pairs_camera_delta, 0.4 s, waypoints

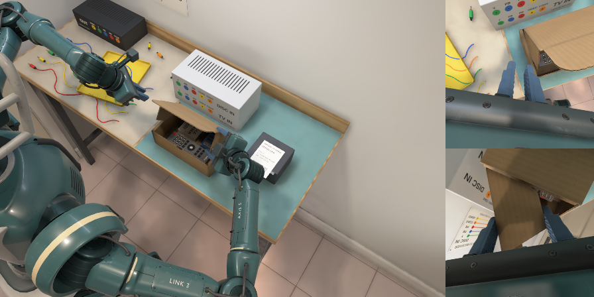R -23 -22 1044, -43 -39 81, -46 87 18, 67. L -239 -162 1032, 39 16 90, 43 84 -34, 16. Base. Camera 1002, 1 -53 -85

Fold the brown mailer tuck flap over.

R: position x=+0 y=+0 z=+0 rotation rx=+0.0 ry=+0.0 rz=-0.2 grip=-6 | L: position x=+44 y=-55 z=-21 rotation rx=-2.7 ry=+0.7 rz=+25.2 | base forward=+0 left=+0 turn_left=+0.0
